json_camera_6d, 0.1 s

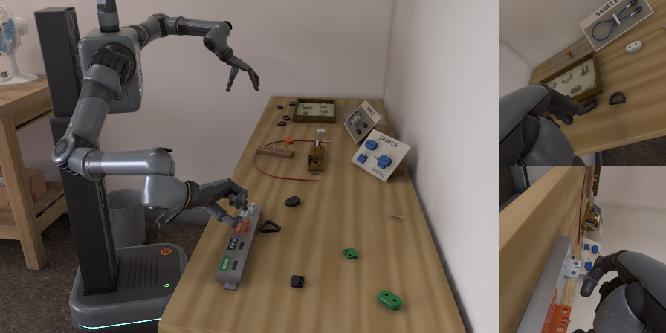R -10 115 1074, 85 53 3, 31 -53 79, 23, tips 17 19 107, 26 74 109, 6 44 74, -13 40 66. L -30 -323 1832, 2 91 40, -98 9 -16, 96, tips 17 13 122, 29 -106 123, 6 -107 125, -18 -107 121. Base. Camera 592, -2 -91 -40
{"right": {"position": [-0.010, 0.115, 1.074], "rotation": [-0.433, 0.659, 0.615, 0.306, -0.535, 0.788], "gripper": 0.023, "thumb": [0.017, 0.019, 0.107], "index": [0.026, 0.074, 0.109], "middle": [0.006, 0.044, 0.074], "ring": [-0.013, 0.040, 0.066]}, "left": {"position": [-0.030, -0.323, 1.832], "rotation": [0.181, 0.395, -0.901, -0.983, 0.088, -0.160], "gripper": 0.096, "thumb": [0.017, 0.013, 0.122], "index": [0.029, -0.106, 0.123], "middle": [0.006, -0.107, 0.125], "ring": [-0.018, -0.107, 0.121]}, "base": [0.000, 0.000, 0.000]}

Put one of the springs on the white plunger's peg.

{"right": {"position": [-0.008, 0.083, 1.092], "rotation": [-0.453, 0.623, 0.638, 0.340, -0.541, 0.769], "gripper": 0.022, "thumb": [0.017, 0.020, 0.107], "index": [0.026, 0.072, 0.109], "middle": [0.006, 0.044, 0.075], "ring": [-0.013, 0.040, 0.066]}, "left": {"position": [-0.030, -0.323, 1.832], "rotation": [0.181, 0.395, -0.901, -0.983, 0.088, -0.160], "gripper": 0.096, "thumb": [0.017, 0.013, 0.122], "index": [0.029, -0.106, 0.123], "middle": [0.006, -0.107, 0.125], "ring": [-0.018, -0.107, 0.121]}, "base": [0.000, 0.000, 0.000]}
